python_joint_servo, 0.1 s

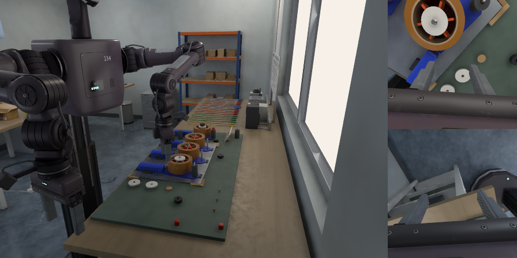R joints 117 73 -125 99 -80 6 24, 441 -424 178, 0 0 -100, -100 0 0, 84. L joints 97 26 -110 117 -72 -2 49, 366 68 124, 0 0 -100, 76 -65 -1, 60. Torso joints 791. Base. Camera 920 -697 551, -46 83 -32, 88 48 -1
right.servo_j([2.050, 1.276, -2.182, 1.732, -1.400, 0.105, 0.423])
right.gripper.move(0.084)
left.servo_j([1.692, 0.451, -1.925, 2.040, -1.256, -0.037, 0.862])
left.gripper.move(0.060)
torso.move(0.791)
base.move(0.000, 0.000, 0.000)

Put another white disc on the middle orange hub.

right.servo_j([2.051, 1.277, -2.181, 1.735, -1.401, 0.105, 0.426])
left.servo_j([1.640, 0.310, -1.906, 1.971, -1.255, -0.059, 0.937])
base.move(0.000, 0.000, 0.001)
